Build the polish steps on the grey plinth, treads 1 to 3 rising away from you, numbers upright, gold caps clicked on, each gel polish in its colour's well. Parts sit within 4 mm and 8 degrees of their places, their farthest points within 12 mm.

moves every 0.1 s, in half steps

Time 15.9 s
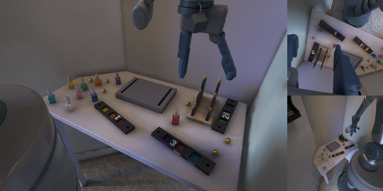C536 R526552343501600500409500542090e470416315

R497498499
E507510
E524535
E543564
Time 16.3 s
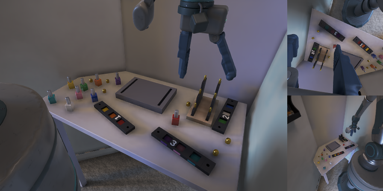C536 R526552343500600500409500542090e470416315

E556582
E553578
E536554
hold
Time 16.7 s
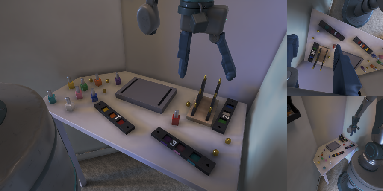C536 R526552343500600500409500542090e470416315

hold
hold
hold
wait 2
R502494508500500500460
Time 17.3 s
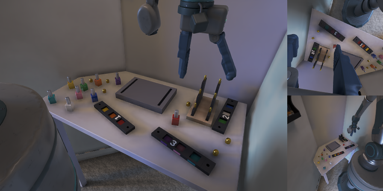C536 R526552343500600500409500542090e470416315

R509496520500502500460
R523514540500504500460
R534534559500504500460
R540548570502502499471
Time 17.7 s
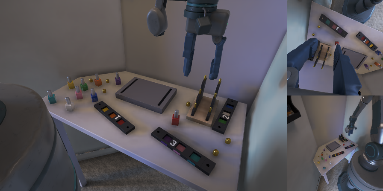C536 R532556353500600500410500544044e475421320

R541554571501502497500
R541556571501504497500
R542556571
R542556570502504499500
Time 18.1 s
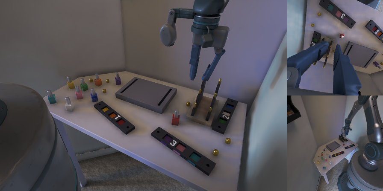C536 R542569368500600500411500546021e485434331

R541556571502504499500
R541558569503504496500
R540558567503504496500
R535554561
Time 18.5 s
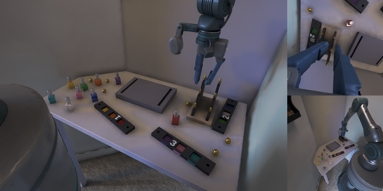C536 R550580381501600500413500548021e493450341

R530548550502502499500
R519536533
R507522517
R501508506
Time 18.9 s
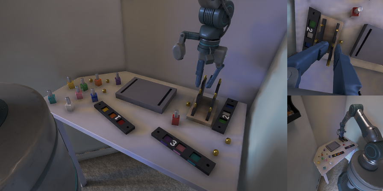C536 R555589390501600501413500549021e497461346

R501502502
hold
hold
hold
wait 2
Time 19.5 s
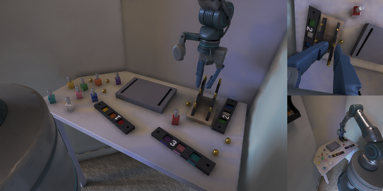C536 R555589390501600501413500549021e497461347

R495494498
hold
R495494498
hold
hold
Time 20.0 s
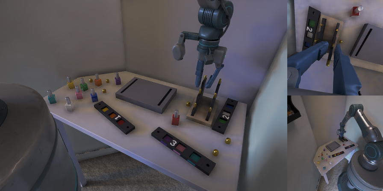C536 R554589390501600501413500549021e497461346

R497510499
R496522497
R496536497
R499540498
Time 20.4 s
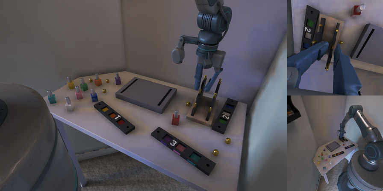C536 R554594389501600501413500549021e498464347

R499544498
R498542497
R497534499
R497522499
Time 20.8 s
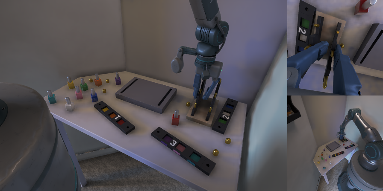C536 R555603389501600501413500549021e500471349

R497510499
hold
hold
hold
R497496499500500500479
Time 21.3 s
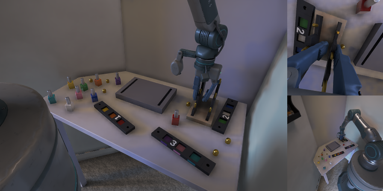C536 R555605389501600501413500549021e501472349

hold
hold
hold
hold
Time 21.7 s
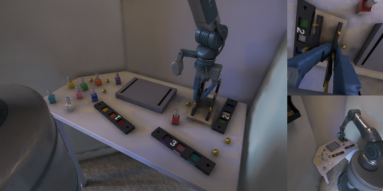C536 R555605389501600501413501549008e501472349

hold
R496488500
R496474500
R487464505
R468460513
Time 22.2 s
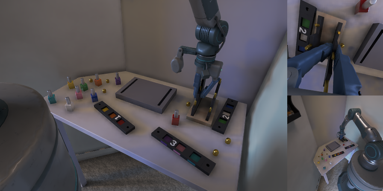C536 R554601390501600501413501549009e500469349

R443464525501500497500
R421472535
R405482544
R402486546499500498500
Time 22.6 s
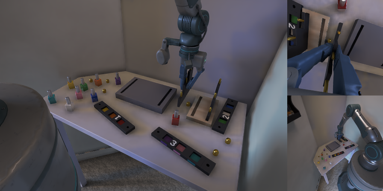C536 R539596397503600501413502549008e491460354

R402490546501500497500
R400490547
R402490546501500497500
R401490544
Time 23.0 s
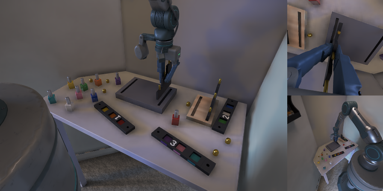C536 R518594407505600501413504549008e479454361

R400490547501500497500
R402490546
R402492546502500499500
R402492546502500499500
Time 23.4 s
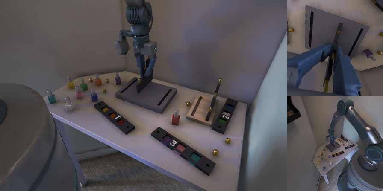C536 R497593417507600501413505550008e466452368

R411496541501500497500
R425504534
R448510522
R474512510
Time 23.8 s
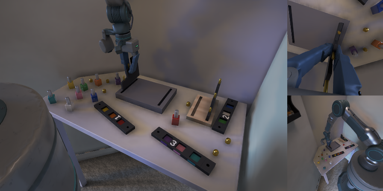C536 R481594425509600501413507550008e456452373

R494510501
R499506498
R499502498
hold
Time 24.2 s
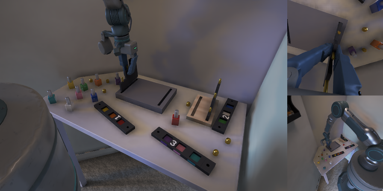C536 R480596425508600502413506550008e456454374

hold
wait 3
R502498496
hold
hold
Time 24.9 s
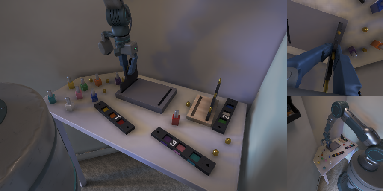C536 R481596425508600502413506550008e456454374

hold
R499502498502500499500
R500508496
R500508496
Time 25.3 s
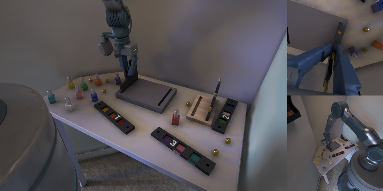C536 R481598425508600502413506550008e456454374

R501504497
R497500499
R495500498
R495500496501498502500
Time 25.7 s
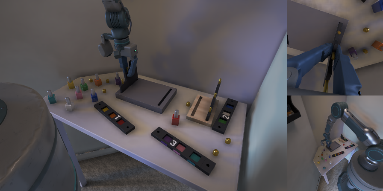C536 R480598425508600502413506550008e456455375

R499502494502498508500
R503504494501500511500
R504504495500502512500
R503506498498500508500
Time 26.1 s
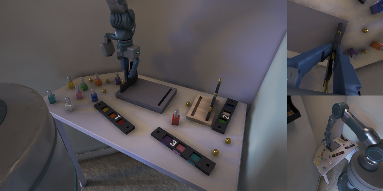C536 R481600424501600503413499549008e459456374

R502508499497500504500
hold
hold
hold
R500506500
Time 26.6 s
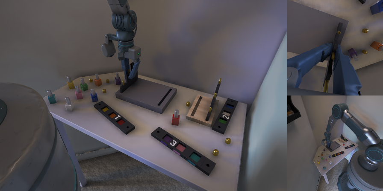C536 R481601425500600502413499549008e460458375

R500516500
R499522498
R499524498
R499522498
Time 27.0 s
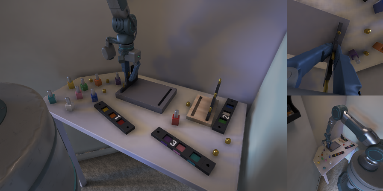C536 R481604425500600501413499549008e460460376

R499524498
R499520498
R501510497
R501500497
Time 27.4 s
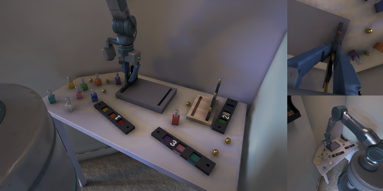C536 R481605425500600502413500549008e460461376

R499496498
R499494498
hold
hold
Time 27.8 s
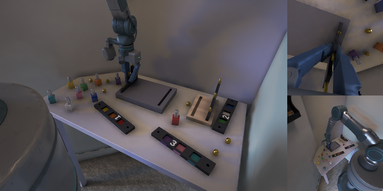C536 R481605425500600502413499549008e460461376

R499494498500500500512
hold
hold
hold
